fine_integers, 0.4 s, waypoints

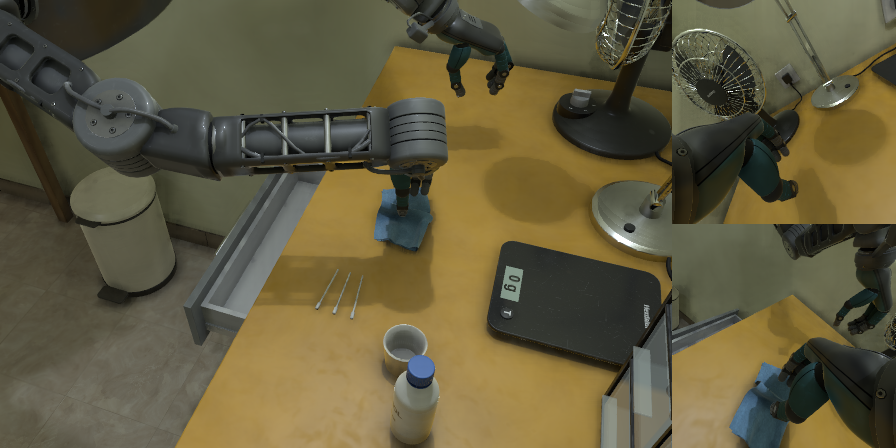R 639 -41 944, 1 0 -100, -27 96 0, 32, tips 15 24 125, 21 70 126, 4 71 125, -12 71 121. L 664 182 1023, 9 13 -99, -86 -49 -14, 37, tips 15 -20 124, 21 -73 126, 4 -73 126, -12 -73 122. Base. Camera 865 -679 1561, -34 62 -71, 88 48 0
63875,-4083,94380,-4220,30983,5,3193,1514,2352,12472,2120,7032,12563,386,7057,12546,-1219,7058,12127,66406,18178,102260,-25874,14896,-183,3741,1490,-2039,12422,2137,-7273,12563,398,-7286,12568,-1240,-7344,12187,0,0,0

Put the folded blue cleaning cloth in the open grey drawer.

65248,-3578,93066,-4741,30617,47,3188,1511,2363,12472,2116,7051,12627,389,7064,12543,-1216,7064,12123,66418,18191,102271,-25872,14896,-184,3749,1500,-2019,12422,2133,-7238,12562,401,-7280,12572,-1238,-7351,12185,5,2,0
